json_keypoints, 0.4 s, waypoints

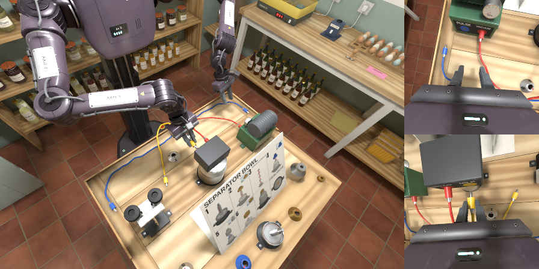R 538 -19 167, 38 14 -91, -1 -99 -15, 16. L 448 299 133, 43 9 -90, 11 -99 -4, 36. Base. Camera 851 -305 867, -37 41 -83, 67 74 7
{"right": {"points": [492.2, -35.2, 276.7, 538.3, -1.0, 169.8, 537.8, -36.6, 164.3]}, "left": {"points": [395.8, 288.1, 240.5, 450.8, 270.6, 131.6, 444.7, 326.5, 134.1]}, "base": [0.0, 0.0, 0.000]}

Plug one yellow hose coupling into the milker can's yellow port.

{"right": {"points": [511.5, -35.1, 276.9, 557.0, -8.9, 168.5, 556.8, -28.7, 165.5]}, "left": {"points": [395.8, 288.4, 240.4, 450.9, 270.9, 131.5, 444.8, 326.8, 134.0]}}
